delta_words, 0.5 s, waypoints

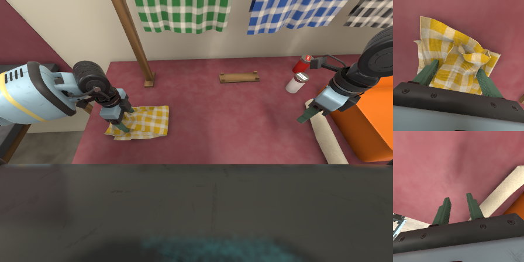R 353 355 237, 0 100 0, 75 0 66, 35. L -280 459 285, 0 100 1, 0 -1 100, 84. Base. Head 0 63. Camera 1276, 0 89 45, 100 0 0

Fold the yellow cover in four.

R right 0 L left 32 down 2 near 1 tipaway 0 close 1 B500500500
